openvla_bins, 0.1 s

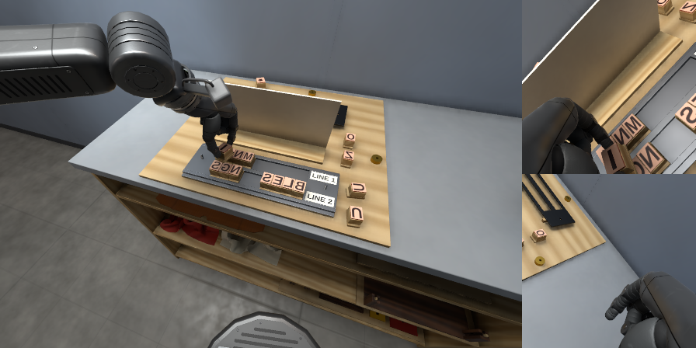R 440 -48 241, 2 63 78, -5 -78 63, 25, tips 15 19 124, 15 75 125, 7 43 74, -10 40 66, -22 39 59. L -81 -57 452, -2 72 70, -53 58 -62, 14, tips 15 -28 124, 15 -68 125, 6 -45 63, -10 -42 56, -22 -41 51. Base. Head 7 42. Camera 1271, -2 -63 -77

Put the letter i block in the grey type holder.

128 128 128 128 128 128 67 128 128 128 128 128 128 128 128 128 128 128 128 128 128 128 139 134 126 125 117 119 0 128 128 128 128 128 128 128 128 128 128 128 128 128 128 128 128 128 128 128 128
